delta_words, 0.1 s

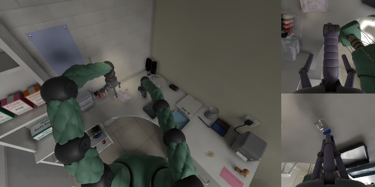R 37 894 667, -1 100 3, 77 -1 64, 12. L -205 661 540, 0 100 0, 100 0 -9, 102. Camera 925, 0 78 62, 100 0 0

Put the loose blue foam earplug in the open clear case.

R down 3 tipaway 0 open 15 L right 0 tipaway 0
